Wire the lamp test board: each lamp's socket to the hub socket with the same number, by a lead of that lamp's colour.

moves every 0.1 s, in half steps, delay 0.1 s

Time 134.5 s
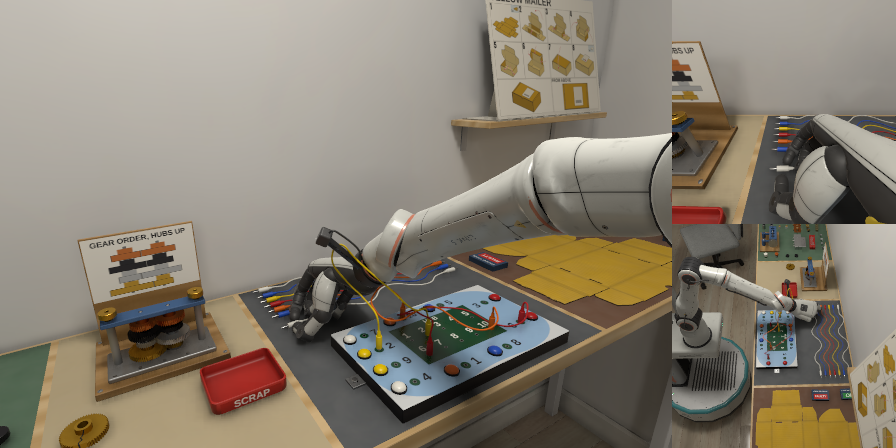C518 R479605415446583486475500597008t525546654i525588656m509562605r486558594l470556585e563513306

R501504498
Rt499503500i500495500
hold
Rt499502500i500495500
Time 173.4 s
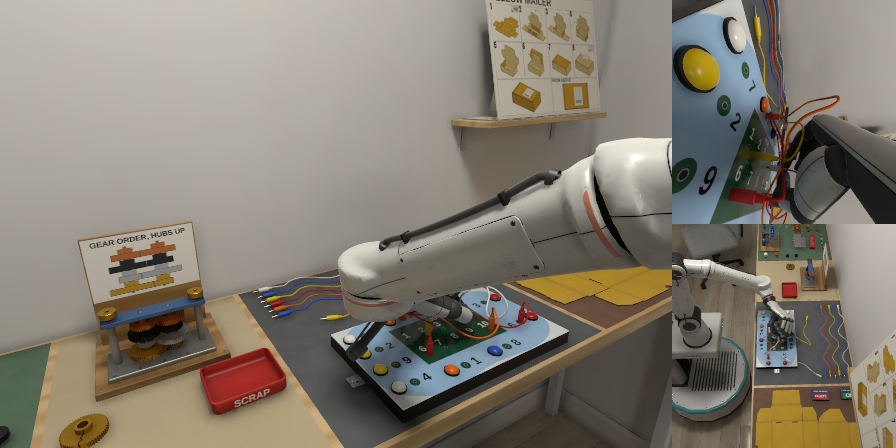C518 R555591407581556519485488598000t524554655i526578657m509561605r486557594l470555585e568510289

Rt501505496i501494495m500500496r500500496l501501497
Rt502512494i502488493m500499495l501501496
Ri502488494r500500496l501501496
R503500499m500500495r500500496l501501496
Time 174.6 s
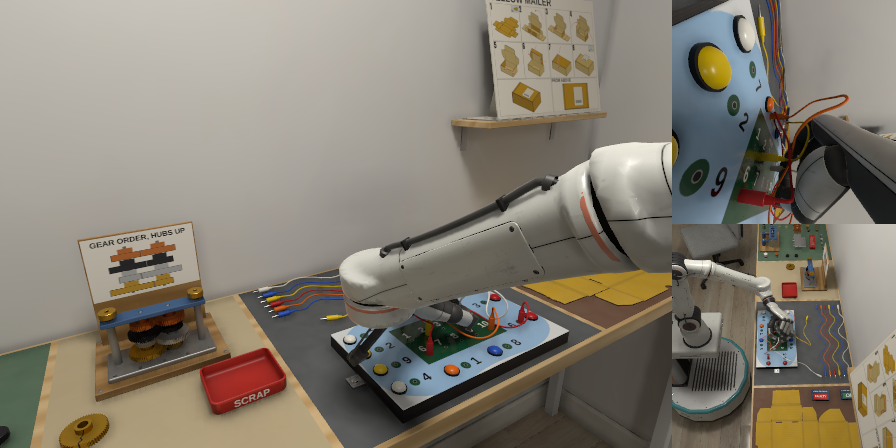C518 R555593408580556520485487598000t522556653i526576656m509561592r486559582l469558574e568510289

R505514498498500499500m500502498r499502498
hold
hold
R505508498t503509497i502490496r500501499
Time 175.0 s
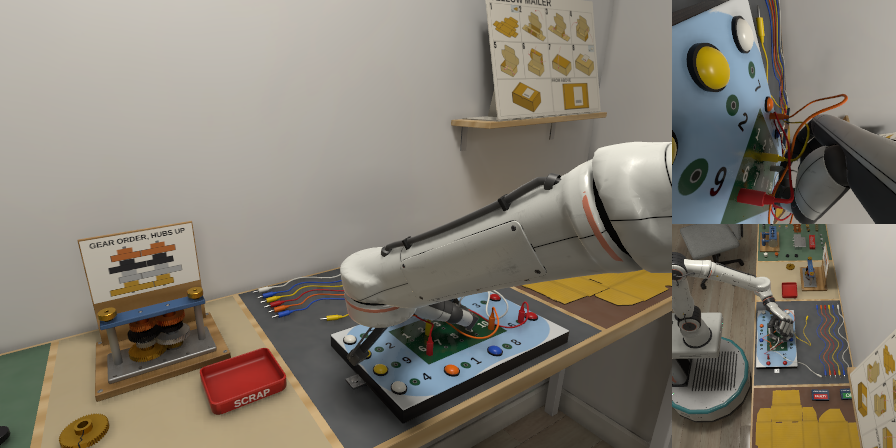C518 R555593408580557520484487598000t522556653i526576656m509564589r486560580l469559572e568510289

R505504498t503508497i502491496
R505502498t503505498i501495497m500500503r500499502l501499502
R505502498t502498500i500503499m500497510r500498505l501498505
R505502498t501493501i499508500m499499511r500497512l502496509
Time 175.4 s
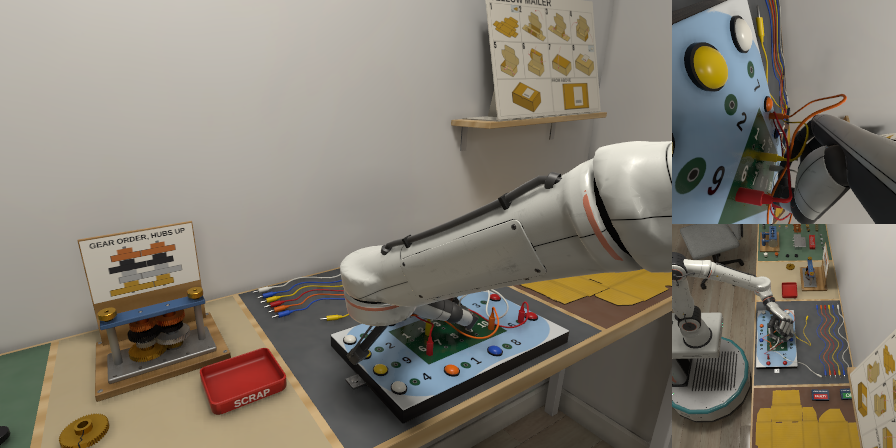C518 R555593408580557520485488598000t524555653i527577656m509564590r486560581l469559573e568510289

R504500497t501492501i499509501m499499511l501497509
R495498497t500493501i498507501m500500507
R486492497499500502500t500498500i499502500m500499505r500500503
R479476496496498512500m500500503r500499502l500500502
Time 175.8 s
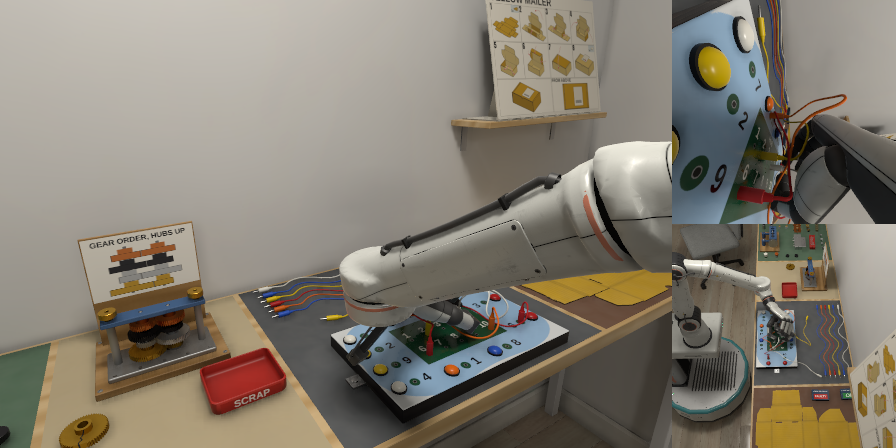C518 R555592407580556520485488598005t524547654i525586657m509562604r486558592l470555583e568510289

R478462495494496524500t500499500i500501500
R476458499492496532500t500498500r500500501
R473464504491496536500
R467474512492496537500
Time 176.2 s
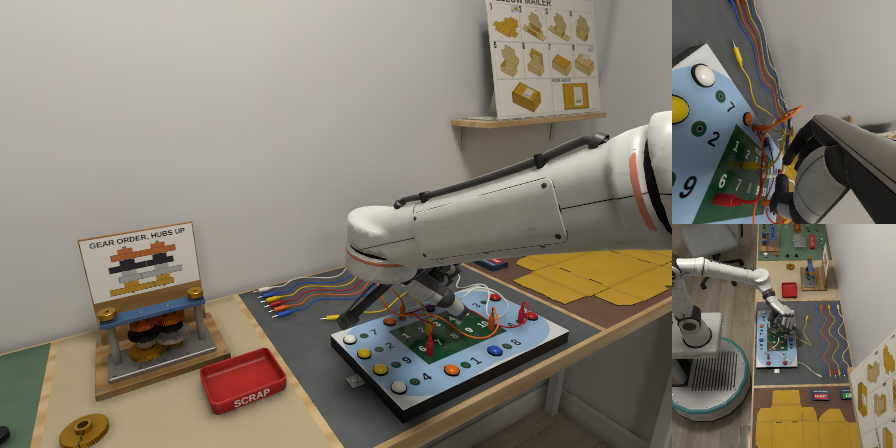C518 R549586407568571518484490598007t524546654i525588657m509562605r486557594l470555585e572510284

R462482516492496537500
R460490517492496537500
R457490518491496538500
R457492518491496538500
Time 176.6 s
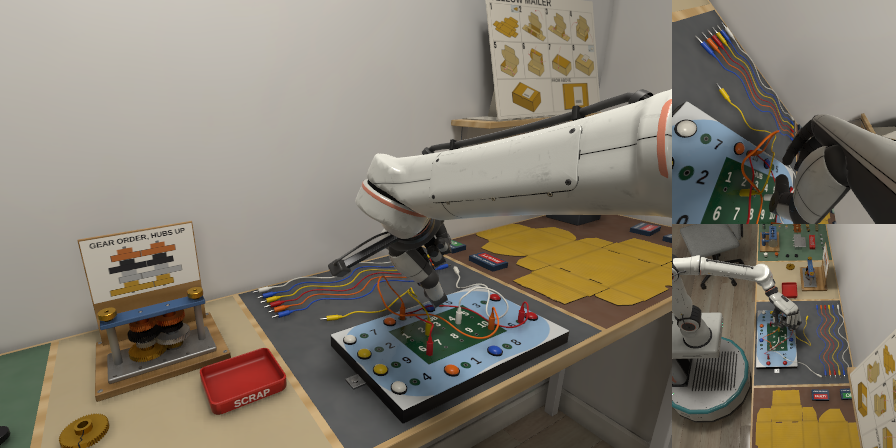C518 R539584410546587515484492598008t524546654i525588657m509562606r486557594l470555585e573510283

R459494519492496537500
R459496519491496538500
R460500517491498538500
R460502517492498537500
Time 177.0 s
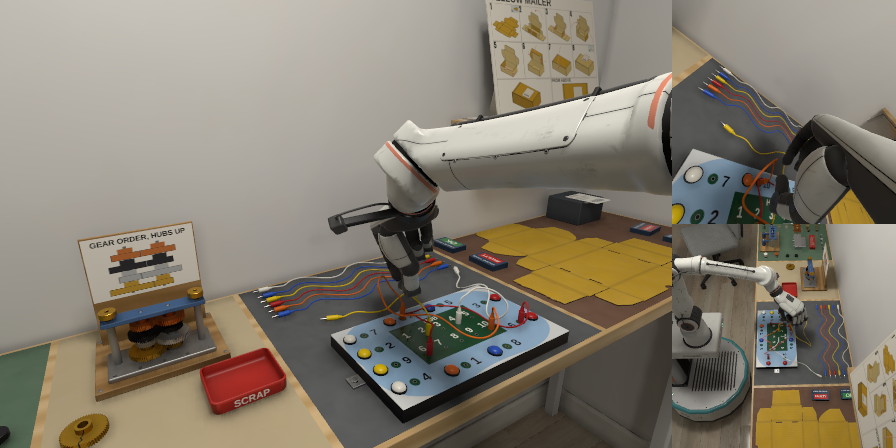C518 R528583414520598509483495598008t524546654i525588657m509562606r486557594l470555585e572510285

R460506517491498538500
R460508517491498538500
R460510517491498538500
R460510517491498538500
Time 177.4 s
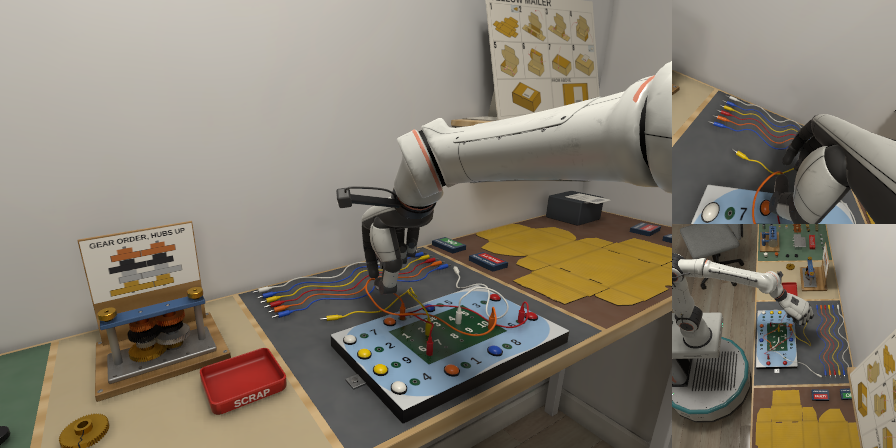C518 R517585418493600502483497598008t524545654i525588657m509562606r486557594l470555585e570510289

R460514517491498538500
R462520516491500538500
R469526513491500538500
R480536508491500536500
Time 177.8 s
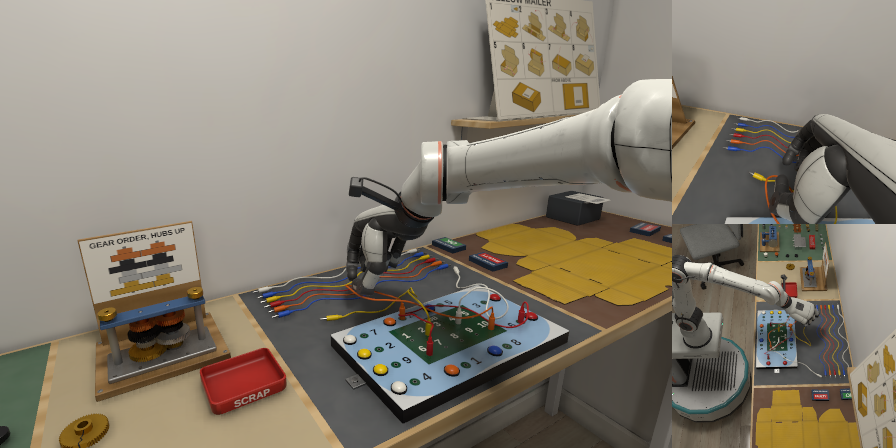C518 R506588421466594496482498598008t524545654i525588657m509562606r486557594l470555585e569511295

R492546503491500534500
R500538500493500526500
R503528499495500518500t501500501
R501512498
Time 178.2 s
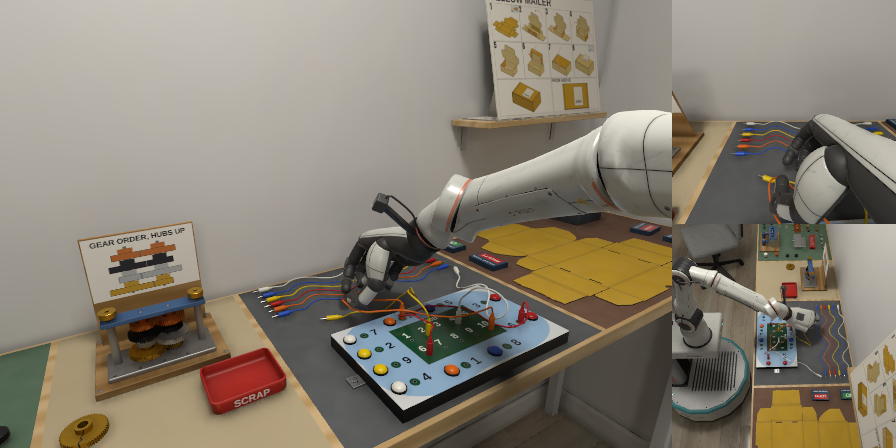C518 R503595422447584490482500598008t524545654i525588657m509562606r486557594l470555585e569512301

hold
Rt501501500
hold
hold
R490502497t501501500
